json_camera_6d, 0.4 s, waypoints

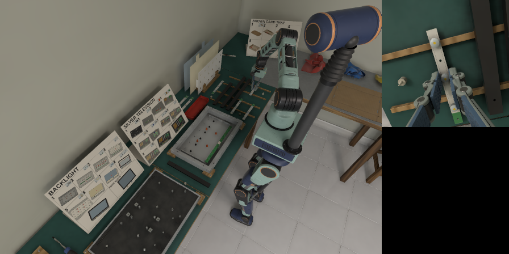R 482 -300 1845, 0 65 76, -85 -40 34, 15. Base. Camera 1226, 0 -65 -76
{"arm": {"position": [0.482, -0.300, 1.845], "rotation": [-0.521, 0.648, -0.556, -0.853, -0.396, 0.339], "gripper": 0.015}, "base": [0.000, 0.000, 0.000]}

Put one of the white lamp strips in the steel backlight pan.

{"arm": {"position": [0.482, -0.309, 1.834], "rotation": [-0.521, 0.648, -0.555, -0.853, -0.396, 0.339], "gripper": 0.000}, "base": [0.000, 0.000, 0.000]}
